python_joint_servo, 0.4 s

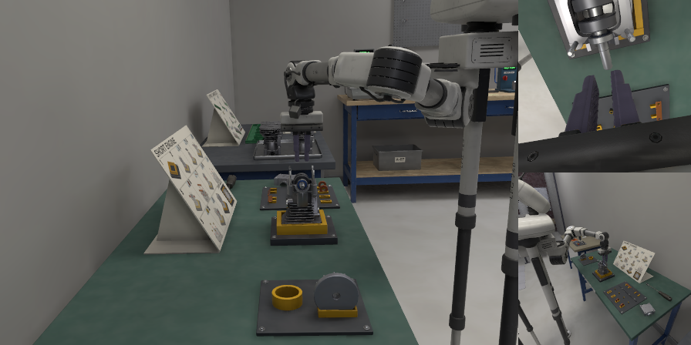R joints -60 105 81 127 73 87 22, 611 -40 1019, 1 0 -100, 100 -1 1, 15. Torso joints 667. Base. Camera 666 1247 1290, 5 -97 -23, -100 -4 -4
arm.servo_j([-1.044, 1.840, 1.420, 2.217, 1.272, 1.519, 0.390])
arm.gripper.move(0.015)
torso.move(0.667)
base.move(0.000, 0.000, 0.000)

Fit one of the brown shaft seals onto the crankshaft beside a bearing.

arm.servo_j([-0.806, 1.867, 1.486, 2.250, 1.297, 1.448, 0.143])
arm.gripper.move(0.042)
